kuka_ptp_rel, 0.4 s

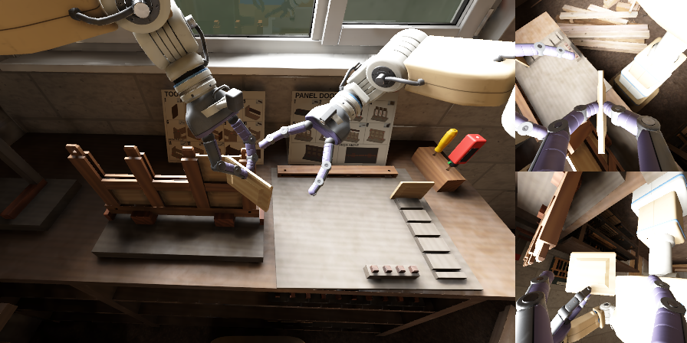R joints 104 14 -119 55 -40 81 -61, 422 -64 354, -48 69 -54, -76 -64 -15, 126, tips 0 -75 146, 0 74 146. L joints 113 10 -97 74 -70 48 126, 382 22 380, -27 -45 -85, -78 62 -7, 1, tips 0 9 145, 0 -8 146. Torso joints 618. Base. Head 0 46. Camera 99 1 668, 69 0 -72, 0 -100 0

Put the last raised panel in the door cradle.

R: PTP_REL {A1 -12.01, A2 29.95, A3 18.38, A4 20.86, A5 -2.73, A6 -25.29, A7 7.05}
L: PTP_REL {A1 5.24, A2 16.90, A3 -2.72, A4 7.37, A5 0.88, A6 3.29, A7 7.30}
L: GRIP(0.0)
SET_torso({t1 -1.0})
